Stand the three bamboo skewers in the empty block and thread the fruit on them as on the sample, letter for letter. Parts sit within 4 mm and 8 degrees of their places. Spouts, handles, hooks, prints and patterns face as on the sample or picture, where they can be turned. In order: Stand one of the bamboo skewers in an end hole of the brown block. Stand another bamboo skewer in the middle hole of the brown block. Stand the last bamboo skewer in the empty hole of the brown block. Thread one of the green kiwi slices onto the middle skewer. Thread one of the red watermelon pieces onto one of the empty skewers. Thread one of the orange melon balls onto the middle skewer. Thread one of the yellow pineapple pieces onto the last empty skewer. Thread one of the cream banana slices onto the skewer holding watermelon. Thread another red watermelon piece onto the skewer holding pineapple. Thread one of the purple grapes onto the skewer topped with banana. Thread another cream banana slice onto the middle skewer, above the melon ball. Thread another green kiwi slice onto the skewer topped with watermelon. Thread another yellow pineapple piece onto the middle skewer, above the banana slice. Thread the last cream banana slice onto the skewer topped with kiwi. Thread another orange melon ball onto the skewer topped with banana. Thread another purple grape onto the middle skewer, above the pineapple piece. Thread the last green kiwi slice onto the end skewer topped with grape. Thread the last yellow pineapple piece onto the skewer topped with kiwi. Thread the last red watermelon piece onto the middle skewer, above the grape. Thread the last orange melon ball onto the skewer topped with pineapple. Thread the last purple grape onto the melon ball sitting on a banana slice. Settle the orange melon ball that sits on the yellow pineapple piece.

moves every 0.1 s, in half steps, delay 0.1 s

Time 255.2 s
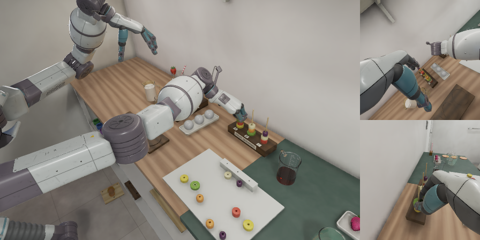C537 R547668462540588525554499416003t524542653i524576655m509554593e448613377 L444592485500600500405500469119t521514652i530370654m506370654e356616533

R502510501t493489500i498508499
R502504501t493484500i498514499
R502500501t493482499i498515499
R502488501t495485500i499507500
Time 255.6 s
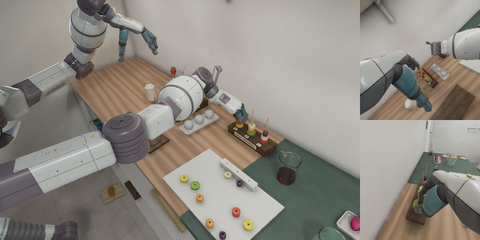C537 R547668462540588525554499416018t520531653i522585655m509554593e448612376 L445593486500600500405500469119t521514652i530370654m506370654e356616533

R500468500t500495500i500501500
R498438499t503503501
R498412499t504506500i500498500
R493402492500498500500t503505500
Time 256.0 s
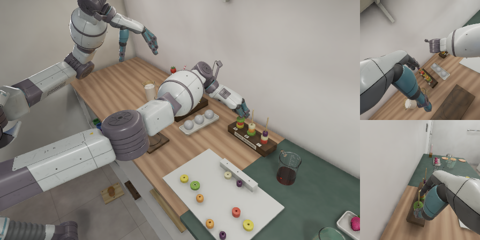C537 R547660462540588524554499416028t519524653i522590655m509554593e448609376 L445593486500600500405500469119t521514652i530370654m506370654e356616533

R479414475500492500500
R461448455500484500500
R448490436502478501500e548486356
R440522425501474503500e543506349
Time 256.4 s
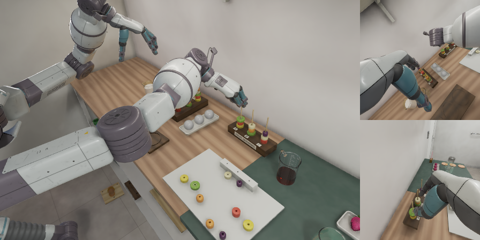C537 R542645457539588527560498420024t521527653i522589655m509554593e452599364 L444593486500600500405500469119t521514652i530370654m506370654e356616533

R434538420501472503500
R427538419499470502500
R424540417499468502500
R425538415501468503500
